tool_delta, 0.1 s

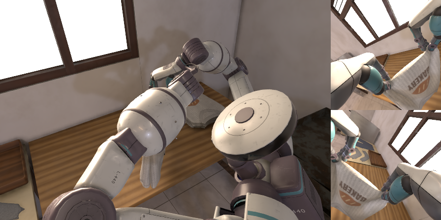R -45 556 886, -18 98 1, -98 -18 6, 0, tips 21 44 154, 30 63 155, 6 64 155. L -82 554 686, -16 99 6, 91 17 -38, 1, tips 23 -43 154, 31 -65 155, 5 -64 155. Base. Camera 962, -2 58 81, 100 3 0

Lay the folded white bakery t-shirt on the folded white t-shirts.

R498500500500500500500t505537484i498476489m501489494 L502500500500500500499t502465485i498523489m501511494 B503496473
